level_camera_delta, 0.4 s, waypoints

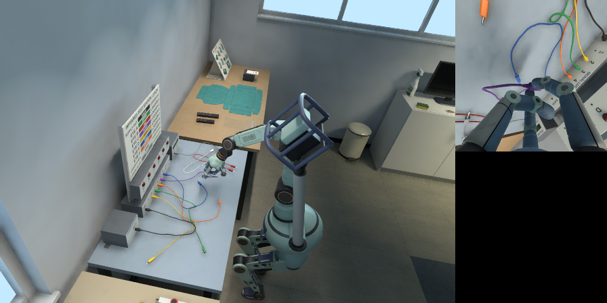R -6 1113 1211, -45 89 -4, -89 -44 8, 18, tips 0 27 106, 11 3 144, -12 4 145. Base. Camera 1236, 6 61 79, 100 -10 0

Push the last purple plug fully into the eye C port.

R470430440487507502485t500500501i488498494m511497494 B500500500
